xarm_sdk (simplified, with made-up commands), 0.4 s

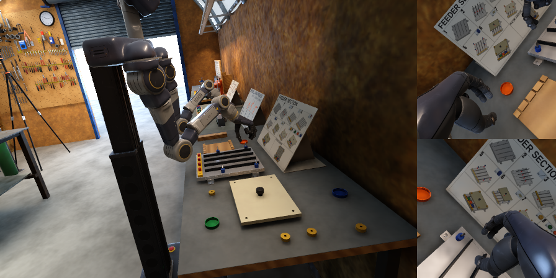R 448 84 107, 2 2 -100, 97 26 2, 42, tips 15 18 124, 24 75 126, 6 75 125, -10 40 65, -22 40 59. L 404 350 142, 0 0 -100, -94 34 0, 27, tips 15 -26 124, 24 -68 126, 6 -68 125, -10 -41 66, -21 -39 59. Base. Camera 254 -1033 519, 1 94 -33, 99 -5 -14
right.set_servo_cartesian([447.7, 83.8, 107.5, 178.9, -0.7, 104.9])
right.set_gripper_position(371)
right.move_thumb(14.9, 18.0, 124.0)
right.move_index(23.9, 74.8, 125.6)
right.move_middle(6.0, 74.9, 125.2)
right.move_ring(-9.7, 40.3, 65.5)
right.move_little(-21.6, 39.6, 59.1)
left.set_servo_cartesian([403.5, 349.7, 142.3, 179.8, 0.0, -110.2])
left.set_gripper_position(238)
left.move_thumb(14.7, -25.9, 124.2)
left.move_index(24.0, -67.7, 125.8)
left.move_middle(6.4, -67.7, 125.0)
left.move_ring(-10.2, -40.5, 66.3)
left.move_little(-21.1, -39.3, 59.5)
base.move(0.0, 0.0, 0.0)

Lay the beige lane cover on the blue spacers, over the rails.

right.set_servo_cartesian([440.6, -16.0, 122.5, 179.2, -0.6, 104.9])
right.set_gripper_position(377)
right.move_thumb(14.6, 17.4, 124.0)
right.move_index(23.9, 75.1, 125.6)
right.move_middle(6.0, 75.2, 125.1)
right.move_ring(-9.8, 40.3, 65.8)
right.move_little(-21.3, 39.5, 58.6)
left.set_servo_cartesian([403.7, 349.0, 142.6, 179.8, 0.1, -110.2])
left.set_gripper_position(236)
left.move_thumb(14.6, -26.2, 124.2)
left.move_middle(6.4, -68.1, 124.9)
left.move_ring(-10.3, -40.4, 65.5)
left.move_little(-21.2, -39.4, 59.0)
base.move(0.1, 0.0, 0.0)
